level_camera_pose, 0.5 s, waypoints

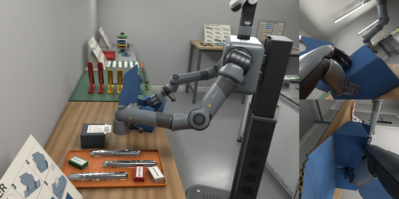R 26 652 1540, -85 52 -5, -7 -20 -98, 0, tips 17 41 122, 25 60 122, 6 56 125, -14 59 121. L -37 603 1250, 17 65 74, -16 76 -63, 58, tips 17 -10 124, 27 -84 125, 6 -84 124, -16 -84 121. Base. Camera 693, 2 37 93, 100 -5 0
R507663635415552495493480402000t500500500i500500500m500500500r500500500 L491651563517565574484576437058t500500500i500500500m500500500r500500500 B500500500

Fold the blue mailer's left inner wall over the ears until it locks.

R507665635414550496494481402000t502510496m500492497r500497499 L491653566517565574484576437058
